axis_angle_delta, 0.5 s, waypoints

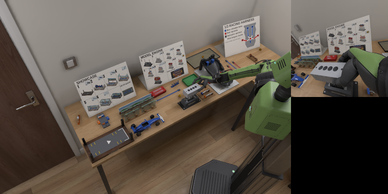R 418 -424 156, 49 59 -64, 76 -65 -1, 50, tips 15 13 124, 24 77 125, 6 77 126, -10 43 56. Base. Camera 424 805 1447, 20 -61 -77, -95 -31 0

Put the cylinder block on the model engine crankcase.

position: 0.0 0.0 -5.8; rotation: 0.76 0.63 0.16 0.4; gripper: 3.5; thumb: 0.4 4.0 -1.1; index: -0.2 -2.1 -0.5; middle: -0.1 -1.9 -0.5; ring: 0.0 -0.1 0.1
base: 0.0 0.0 0.0
